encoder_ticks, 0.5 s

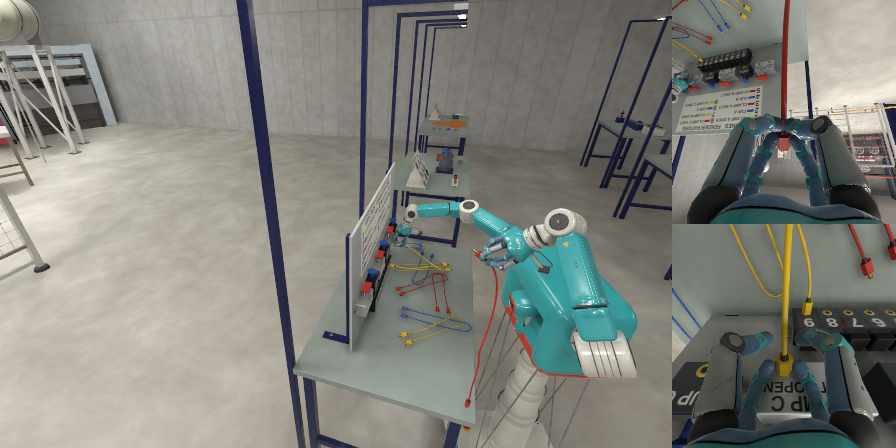R joints 74 80 -88 55 108 -62 -44, 531 -650 207, 26 -7 -96, 83 52 19, 36, tips 0 -25 123, 25 0 123, 0 25 124, -25 0 124. L joints 121 71 -47 97 109 -100 -6, 376 196 681, 60 -32 -73, -12 87 -48, 12, tips 0 9 121, 9 0 122, 0 -17 123, -17 0 123. Torso joints 481. Base. Camera 719 1002 1230, 9 -87 -48, -100 -9 -2
2888,2961,1042,2668,3282,1342,1549,36,0,-25,123,25,0,123,0,25,124,-25,0,124,3428,2854,1518,3156,3286,909,1985,12,0,9,121,9,0,122,0,-17,123,-17,0,123,481,0,0,2048

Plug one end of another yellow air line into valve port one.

2924,3043,1047,2844,3234,1329,1636,44,0,-29,123,29,0,123,0,29,123,-29,0,124,3427,2854,1518,3155,3286,909,1984,0,0,-9,109,-19,0,100,0,14,101,14,0,101,481,0,0,2048
